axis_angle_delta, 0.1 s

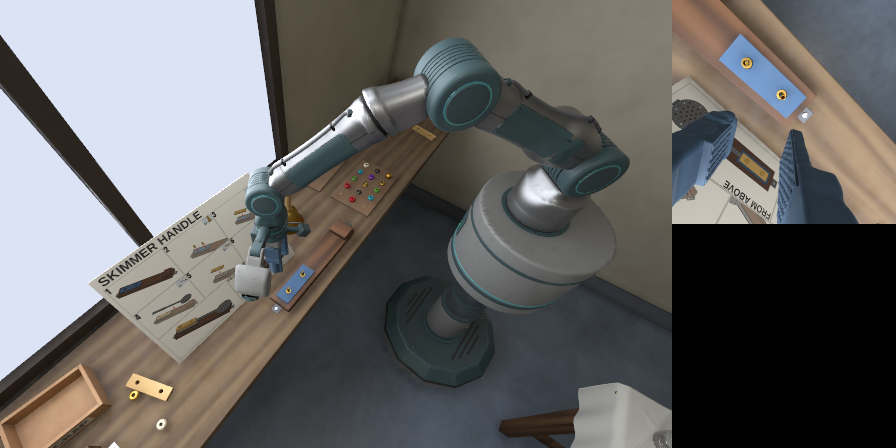R 454 542 155, -7 10 -99, -53 84 12, 39. Base. Camera 121 755 863, 35 -47 -81, -76 -65 5

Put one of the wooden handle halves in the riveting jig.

position: 0.4 0.0 0.4; rotation: 0.06 -0.10 -0.99 3.5
base: 0.0 0.0 0.0
